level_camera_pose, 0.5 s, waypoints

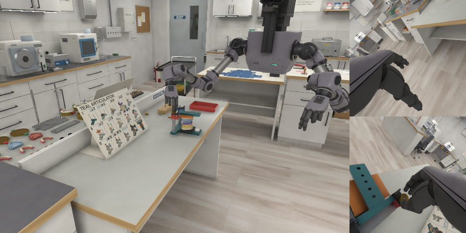R -3 478 1331, -1 100 -1, 12 -1 -99, 23, tips 15 28 125, 22 66 125, 5 66 125, -11 40 66, -27 37 60. L 620 436 999, 0 100 0, 76 0 65, 96, tips 15 10 124, 26 -103 125, 5 -104 125, -11 -40 66, -27 -37 59. Base. Camera 650, 0 37 93, 100 0 0
R499620583499600499512499401023t500500500i500500500m500500500r500500500l500500500 L655609500500600500576500565096t500500500i500500500m500500500r500500500l500500500 B500500500

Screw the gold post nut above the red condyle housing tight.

R499620583501600499574499433023i500499500r500500499l500500499
